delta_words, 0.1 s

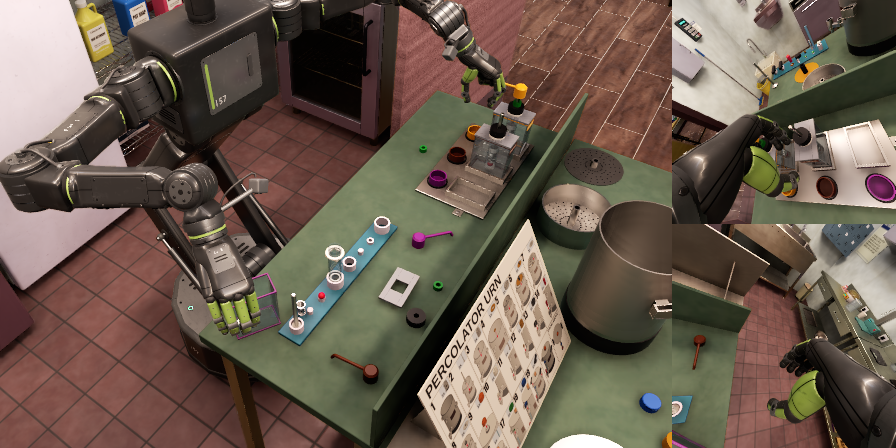R -162 801 567, 0 100 0, 47 -1 -88, 50, tips 15 14 124, 21 79 125, 4 80 125, -12 80 122, -27 82 109. L 351 848 1228, 2 100 0, -98 2 21, 41, tips 15 -19 124, 24 -75 126, 6 -75 125, -10 -40 66, -21 -39 60. Base. Camera 1066, -1 73 69, 100 1 0

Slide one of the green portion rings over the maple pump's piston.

R right 0 open 1t500501500i500500500m500500500r500501500l500500500 L left 41 down 27 away 25 ccw 1 close 4t500499500i500502500m500501500r500501500l500500500 B500500500
